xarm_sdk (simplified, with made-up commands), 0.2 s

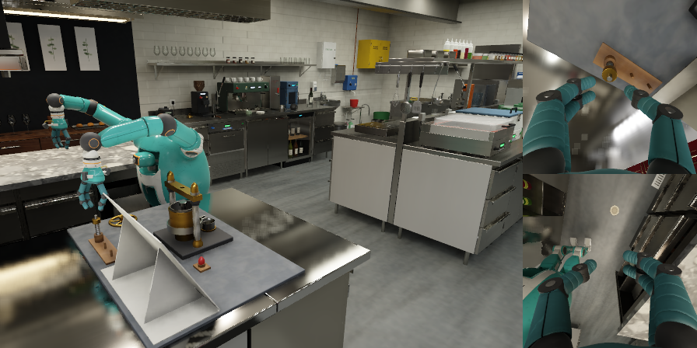R 364 -382 257, -1 -1 -100, 16 -99 0, 37, tips 0 -28 145, 12 26 147, -12 27 147. L 607 317 167, 11 2 -99, -24 97 -1, 41, tips 0 29 145, 12 -28 146, -12 -29 146. Base. Camera 1219 1501 658, -78 -55 -30, -58 82 0
right.set_servo_cartesian([364.4, -381.6, 257.1, 179.7, 0.4, 9.4])
right.set_gripper_position(252)
right.move_thumb(0.0, -27.9, 145.5)
right.move_index(11.5, 26.4, 146.7)
right.move_middle(-11.5, 26.8, 146.6)
left.set_servo_cartesian([607.3, 316.7, 166.7, -179.7, 6.3, -166.1])
left.set_gripper_position(275)
left.move_thumb(0.0, 29.5, 145.5)
left.move_index(11.5, -28.0, 146.4)
left.move_middle(-11.5, -28.8, 146.1)
base.move(0.0, 0.0, 0.0)

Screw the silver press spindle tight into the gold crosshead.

right.set_servo_cartesian([364.3, -381.7, 257.3, 179.7, 0.4, 9.4])
right.set_gripper_position(255)
right.move_thumb(0.0, -28.2, 145.4)
right.move_index(11.5, 26.5, 146.6)
right.move_middle(-11.5, 26.7, 146.6)
left.set_servo_cartesian([608.0, 316.9, 165.8, -179.6, 6.2, -166.1])
left.set_gripper_position(276)
left.move_thumb(0.0, 29.7, 145.4)
left.move_index(11.5, -27.4, 146.3)
left.move_middle(-11.5, -28.8, 146.3)
